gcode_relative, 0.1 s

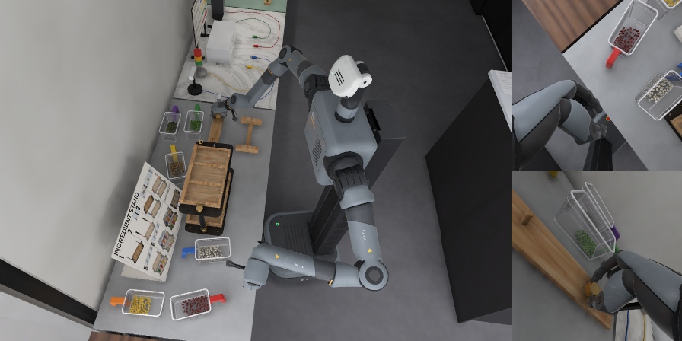R 478 -556 32, 1 -31 -95, 97 -21 8, 10, tips 16 28 123, 25 65 124, 6 44 68, -13 40 61. L 403 369 210, -15 -74 -65, -14 -64 76, 23, tips 16 -27 124, 25 -67 124, 6 -67 125, -13 -40 67. Base. Camera 488 742 1462, -10 -54 -84, -99 12 5

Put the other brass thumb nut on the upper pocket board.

T1 G91 G1 X0.0 Y0.0 Z4.0 A0.0 B0.0 C0.0 S0.0
T1 M100 (middle) 0.0 0.0 -1.8
T1 M100 (ring) 0.0 1.0 -1.4
